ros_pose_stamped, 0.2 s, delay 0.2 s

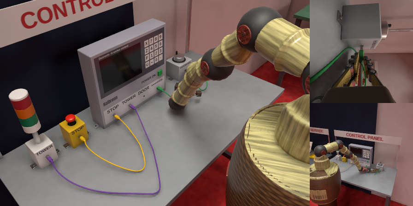R 492 -693 899, 2 -100 -7, 2 -7 100, 13. Base. Camera 213 557 1735, 29 -72 -63, -94 -35 -2
pose: {position: {x: 0.4925, y: -0.6931, z: 0.8992}, orientation: {x: 0.731, y: 0.014, z: 0.003, w: 0.683}}
gripper: {position: 0.0128}
base: {forward: 0.0000, left: 0.0000, turn_left: 0.000}

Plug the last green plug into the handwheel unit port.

pose: {position: {x: 0.5010, y: -0.6967, z: 0.9002}, orientation: {x: 0.731, y: 0.015, z: 0.005, w: 0.683}}
gripper: {position: 0.0000}
base: {forward: 0.0001, left: 0.0000, turn_left: 0.000}
